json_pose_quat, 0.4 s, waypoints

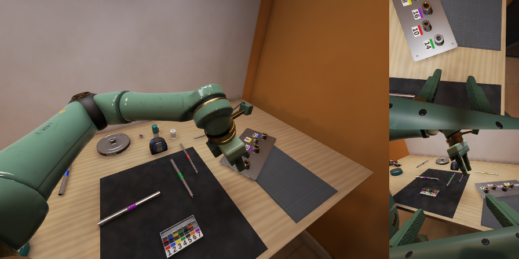R 372 -189 216, 27 90 -34, 96 -21 19, 110. L 515 75 144, 33 -30 -89, -68 -73 0, 46. Base. Camera 195 40 471, 72 37 -59, 46 -89 0
{"right": {"position": [0.372, -0.189, 0.216], "rotation": [0.293, -0.603, -0.556, -0.492], "gripper": 0.110}, "left": {"position": [0.515, 0.075, 0.144], "rotation": [0.083, 0.906, -0.355, 0.215], "gripper": 0.046}, "base": [0.000, 0.000, 0.000]}

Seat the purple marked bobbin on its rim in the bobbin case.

{"right": {"position": [0.372, -0.188, 0.216]}, "left": {"position": [0.541, 0.232, 0.160], "rotation": [0.076, 0.908, -0.370, 0.180]}}
